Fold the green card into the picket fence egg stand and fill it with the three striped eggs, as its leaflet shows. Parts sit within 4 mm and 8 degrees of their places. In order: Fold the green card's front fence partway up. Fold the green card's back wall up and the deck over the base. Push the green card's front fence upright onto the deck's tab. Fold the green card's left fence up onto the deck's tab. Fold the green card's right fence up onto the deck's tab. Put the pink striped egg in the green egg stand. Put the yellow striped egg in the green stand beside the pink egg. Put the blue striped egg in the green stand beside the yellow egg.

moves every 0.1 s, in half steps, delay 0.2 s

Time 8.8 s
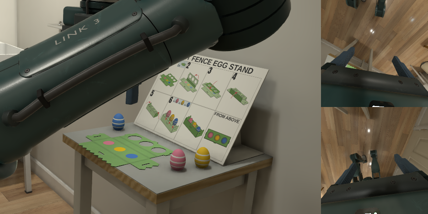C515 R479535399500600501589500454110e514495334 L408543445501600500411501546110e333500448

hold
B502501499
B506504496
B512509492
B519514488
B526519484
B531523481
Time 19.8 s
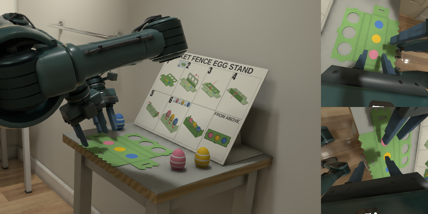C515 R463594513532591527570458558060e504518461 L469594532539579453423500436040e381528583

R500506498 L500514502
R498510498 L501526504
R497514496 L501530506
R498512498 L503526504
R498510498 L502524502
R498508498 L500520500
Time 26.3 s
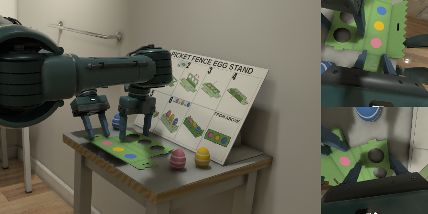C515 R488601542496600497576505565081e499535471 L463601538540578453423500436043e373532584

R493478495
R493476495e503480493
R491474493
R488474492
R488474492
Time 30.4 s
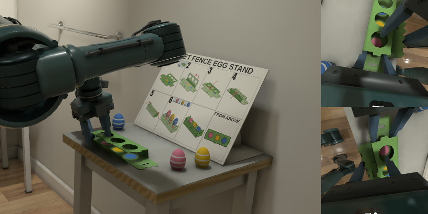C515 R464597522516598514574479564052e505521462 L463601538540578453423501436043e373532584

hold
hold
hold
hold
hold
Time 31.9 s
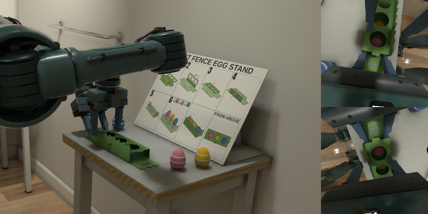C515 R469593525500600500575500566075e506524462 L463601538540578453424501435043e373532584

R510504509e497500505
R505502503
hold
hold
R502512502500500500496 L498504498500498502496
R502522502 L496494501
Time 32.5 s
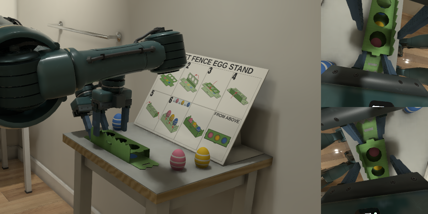C515 R471594528500600500575500566086e505524462 L463601538540578453424501435043e373532584

R502528502498500500496 L488488514500498502496
R500526502500500500496 L479486530500498500495
R500522500 L462492549
R498516500 L451498559
R500506500 L456504552
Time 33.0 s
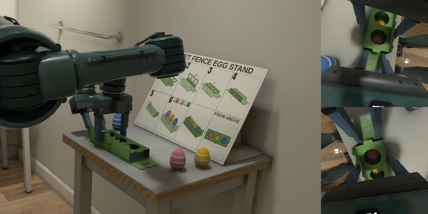C515 R472599528500600500575500566078e505527463 L461600541540579454425500434034e370532584

L469508534
L485508517
R500500500500500500497
hold
R500500500500500500496
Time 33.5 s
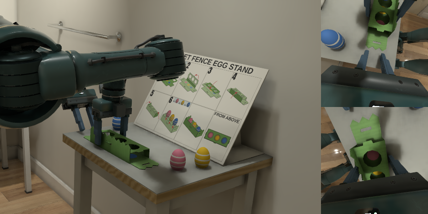C515 R472601528500600500575500566078e505528463 L451600552541579454425500434034e358534583

hold
R500500500500500500496
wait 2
R500492500505500505500 L500502500
R502482498512500508506 L502502498
R504480497512500510500 L503502495e510492500
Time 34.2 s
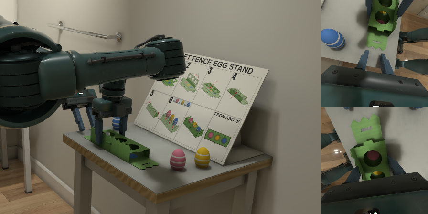C515 R471601528500600500575500566071e505528463 L451600552541579454425500434034e358534583

R502484498510500509500 L507502491e514492502
R500492500505500505500 L512500488
L513500484
L510500488
R500500500
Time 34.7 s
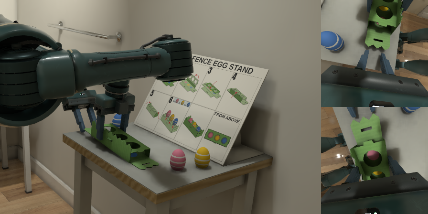C515 R472597527493599508575500566071e509528457 L453601550541579454425500434034e360533583

hold
hold
hold
R500508500495500497500 L502500500
R498516502490500491500 L504500497
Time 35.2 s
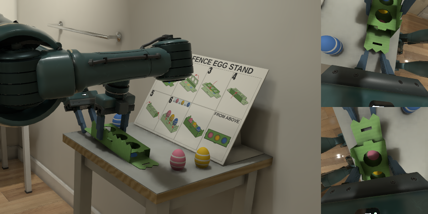C515 R472597528493599508575500566071e509528457 L454601548541579454425500434034e362533583

R496520503490500489500 L503500495
R496516503490500491500 L505498493
R498510500 L509490490
R500506500498498498500 L512484486
L515482483
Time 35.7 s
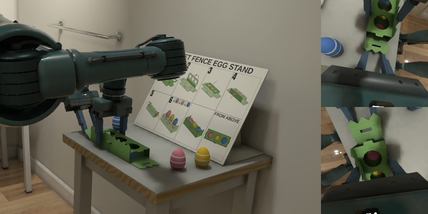C515 R472600528499600501576500565071e506528462 L455600547541579454425500434033e362533583

L519482481
R498500500500500500500 L521484478
L520488476
L517492479
L515496481
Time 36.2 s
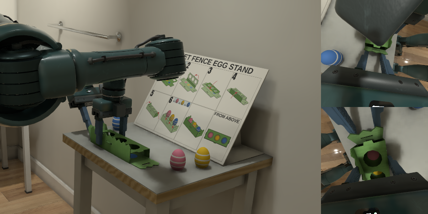C515 R471601528500600500575500566071e505528463 L459596543541579454425500434034e366531584

L512500488
L507500493
hold
R498500502500500500500
hold
hold
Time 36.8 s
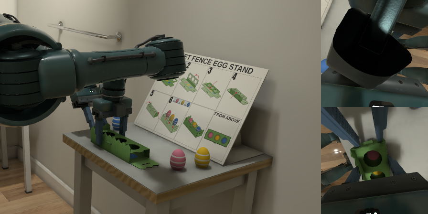C515 R472601528500600500575500566071e505528463 L462595539540579454425500434034e371530584

R498500502500500500515 L498502502500500500540
L493502507500500500540
L491502510500500500540
R500498498 L493500507498500500540
R503488495 L496500503500500500533
R509476490 L498500500500500500500
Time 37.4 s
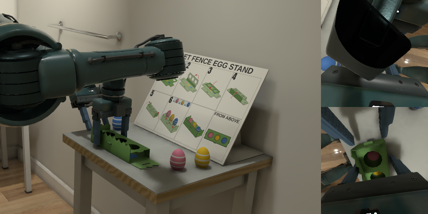C515 R471601528500600500575500566086e505528463 L461595541540579454425500434057e369530584

R528466471507500505500 L500502500
R548458447512500510500e548476411
R562456433517500515500 Le502496500
R563460427519500519460 L503502495
R564472422522500521460 L510506488502500502500
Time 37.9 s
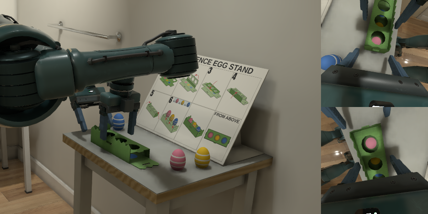C515 R478593520496600506575500566086e511525453 L461596541540579454425500434085e369531584

R565490416524500522460 L521510478507500505500
R565500416524500520462 L529510469509500507500
R561510419521500519500 L534512460512500508500
R555522426514500514500 L534512460512500510500e577472485
R548536435508500509500 L533508464510500509492e570470482
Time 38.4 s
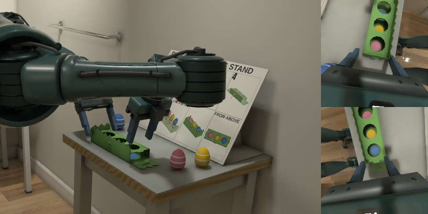C515 R495589499478594526575499566050e520529415 L465598536537582457425500434085e376528583

R535548452503500506500 L524506476507500505500e548482486
R523552468 L516504485502500502494
R513542484500500500500 L507502493
R507526493e499502496
R502512498
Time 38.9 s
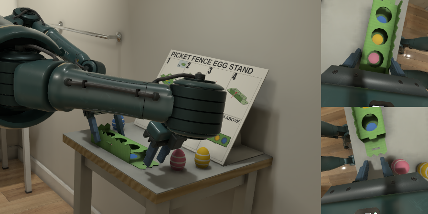C515 R504599487472590532575500566034e517537395 L472599528533586462425500434076e391523580

R500502500
hold
hold
L500500500500500500496
hold
L500500500500500500496
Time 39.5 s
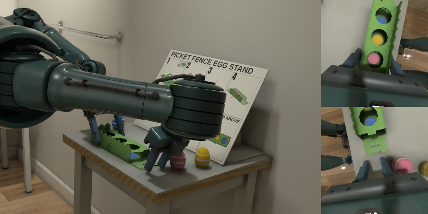C515 R505601486472591532575500566034e517537395 L472599528533586462425500434076e391523580

hold
L500500500500500500496
L497500496
R498502502 L493500495
L491500493
R500502500 L493500493
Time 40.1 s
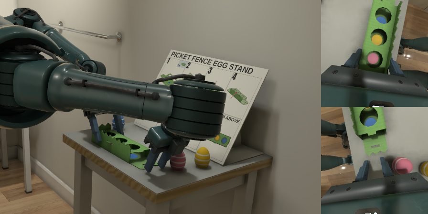C515 R505601486472591532575500566034e517537395 L472599528533586462425500434071e391523580

L495496495495500495500
R500500500 L496494499488500492500
R497500505 L496494501488500490500
R493500507 L496494503490500491500
R488500512
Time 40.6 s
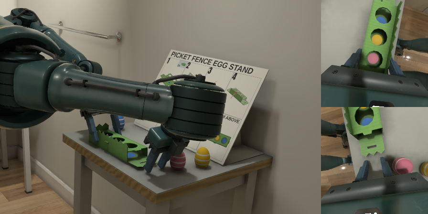C515 R505601486472591532575500566034e517537395 L470599527536584459425500434071e388525581

R485500517 L500498500498500498500
R488500512
hold
hold
hold
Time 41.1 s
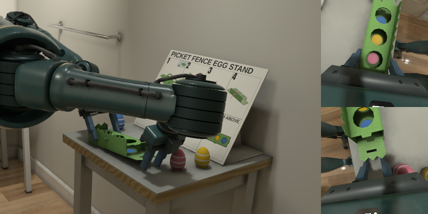C515 R502602489472591532575500566034e518537398 L470598527539581455425500434071e385527582

R500500502 L502504500505500503500
R499498504 L502506498510500509500
R497494505 L502506498512500510500
R495490507 L502506500510500509500
R491486510
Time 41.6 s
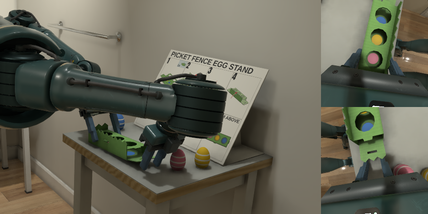C515 R502601489472591532575500566034e518537398 L470599527536584459425500434071e387525581

R488482514 L500504500503500504500
R485480517
R483482519
R481486521
R480488524
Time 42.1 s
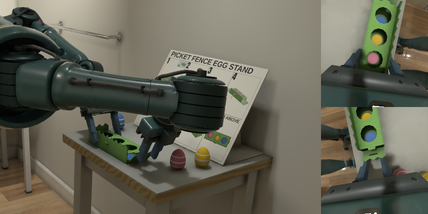C515 R499597493472591532575500566034e518536401 L470599527533587462425500434071e390523580

R481492521
R483496519
R488500514e502494514
R493500507e501494508
R497500505e500494502
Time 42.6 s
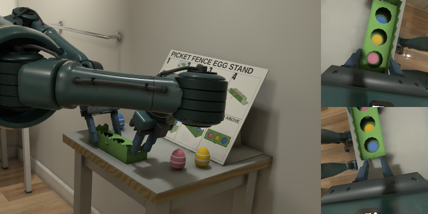C515 R494595498472591531575500566034e519535406 L470599527533587462425500434071e390523580

hold
hold
hold
R503498495500500500506 L501500496500500500515
R509492490500500500521
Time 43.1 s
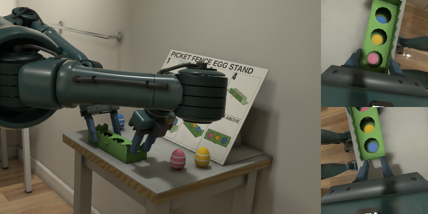C515 R494595498472591531575500566034e519534407 L470599527533587462425500434071e390523580

R513476484
R513458484500502500500 L500496502
R514450488494512499500 L499490504
R515456491487524496500 L495478507
R519466495483530495500 L486458514
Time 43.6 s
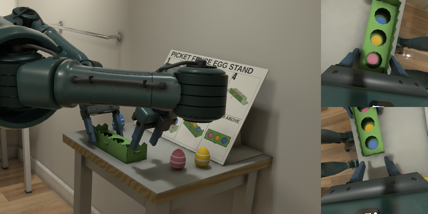C515 R497589495473591532576500565055e519533404 L470599527533587462425500434086e391523580

R526478496483532493500 L480440524
R532488497483532493500 L471434533e444476505
R536496498483530495500 L464438540e436480505
R538498498483530495500 L452448551e424490505
R538500496483532495500 L439462559
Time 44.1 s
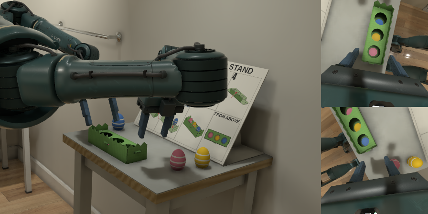C515 R503582494485596524591504541055e519527406 L465586532533587463425500434086e382519581

R538498498483532493500 L431472562
R540502497483530493500 L428478565
R540502497483530493500e499482531 L427482563
R538500496483530495500e498482527 L429484562
R536500496483530495500 L433484560
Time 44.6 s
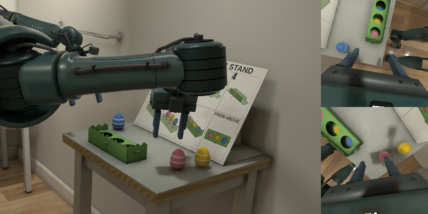C515 R513582493495599511599503514055e519523412 L448577548533587463425500434086e359520581

R532502497485526494500 L440486555498500500500
R520500499491516495500 L454488542
L468492530
L484496515
L495498505
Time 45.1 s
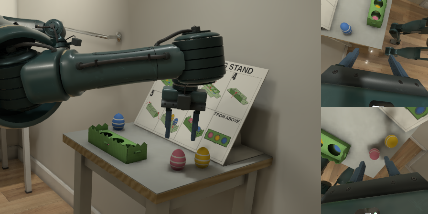C515 R520582493500600500600500493055e519521418 L433574562534586462425500434086e340526577

hold
L500500500
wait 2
R498520500500500500495
R496538503
R498550500500500500495
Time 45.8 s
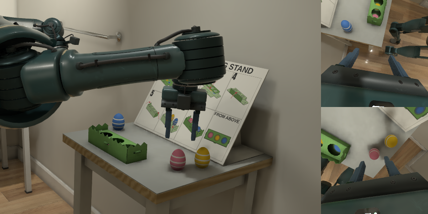C515 R520582492500600500600500493055e519520418 L432573563533586462425500434086e339527577

R500550500500500500495
R500542500
R500532500
R498518500
R500508500
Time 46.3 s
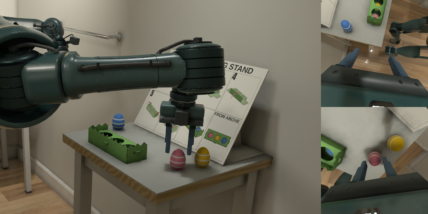C515 R520593493500600500600500493045e520525419 L432573563533586462425500434086e339527577

R500502500
R500500500500500500495
R500500500
R500500500500500500495
hold
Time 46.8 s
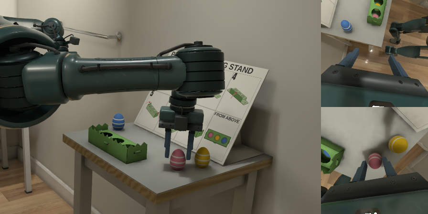C515 R520596493500600500600500493041e520527419 L432573563533586462425500434086e339527577

R500500500500500500495
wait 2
R496474503e498484500
R491448508e496470501
R480424515e493462509
R465420524e491460522
